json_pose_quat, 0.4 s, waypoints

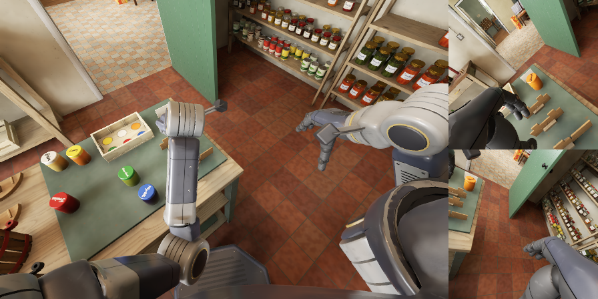R 329 -275 1049, 0 0 -100, 100 0 0, 96, tips 15 -12 123, 21 106 124, 4 106 125, -13 107 122, -28 104 102. L 488 50 961, 6 3 -100, -93 -37 -7, 37, tips 15 -19 124, 24 -70 126, 6 -72 125, -10 -40 66, -21 -39 60. Base. Camera 102 -15 1430, 55 -10 -83, -18 -98 0
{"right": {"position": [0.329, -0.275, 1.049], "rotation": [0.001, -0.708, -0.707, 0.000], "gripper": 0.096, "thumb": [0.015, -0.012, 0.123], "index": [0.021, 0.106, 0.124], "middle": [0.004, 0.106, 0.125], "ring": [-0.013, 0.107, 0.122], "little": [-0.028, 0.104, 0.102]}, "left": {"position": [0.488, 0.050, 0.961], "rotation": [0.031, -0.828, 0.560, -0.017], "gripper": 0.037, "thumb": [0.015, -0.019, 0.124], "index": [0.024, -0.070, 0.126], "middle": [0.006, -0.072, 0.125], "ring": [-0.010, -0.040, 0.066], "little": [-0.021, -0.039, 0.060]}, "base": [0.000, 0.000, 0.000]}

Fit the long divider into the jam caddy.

{"left": {"position": [0.477, 0.032, 0.897], "rotation": [0.038, -0.861, 0.507, -0.023], "gripper": 0.018, "thumb": [0.016, -0.029, 0.123], "index": [0.023, -0.063, 0.125], "middle": [0.006, -0.064, 0.124], "little": [-0.021, -0.039, 0.059]}}
